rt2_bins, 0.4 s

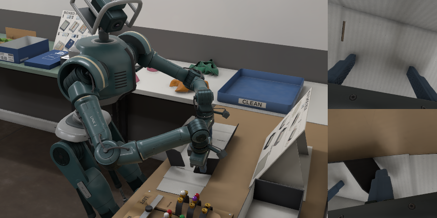R 513 -186 48, 2 41 -91, -1 -91 -41, 0. L 456 63 14, 10 0 -100, 1 -100 0, 99. Base. Camera 841 -1483 853, -32 86 -40, 93 36 2

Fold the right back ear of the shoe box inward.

0 115 169 133 129 128 129 254 128 128 128 128 128 128 24 128 128 128
